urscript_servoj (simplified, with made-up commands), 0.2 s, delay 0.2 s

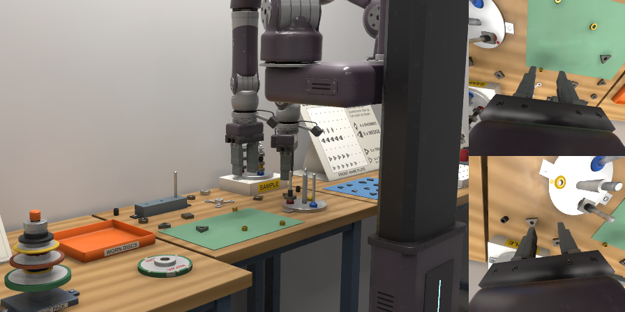R joints -4 53 38 92 5 -3 -33, 368 -171 76, 0 0 -100, -53 85 0, 43. L joints -28 45 34 102 -4 -1 32, 332 43 126, 0 0 -100, 1 100 0, 43. Torso joints 940. Base. Camera -791 1201 446, 70 -70 -17, -71 -71 0
right: servoj([-0.0634, 0.9193, 0.6653, 1.6037, 0.0849, -0.0483, -0.5810])
right: rq_move(139)
left: servoj([-0.4919, 0.7853, 0.5971, 1.7733, -0.0779, -0.0191, 0.5640])
left: rq_move(139)
set_torso([0.940])
set_base([0.000, 0.000, 0.0000])

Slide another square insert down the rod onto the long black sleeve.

right: servoj([-0.1991, 1.0641, 0.5456, 1.4069, -0.0108, 0.1186, -0.3509])
left: servoj([-0.1783, 0.9713, 0.3938, 1.7866, -0.2388, -0.0148, 0.4130])
set_base([0.000, 0.000, 0.0001])
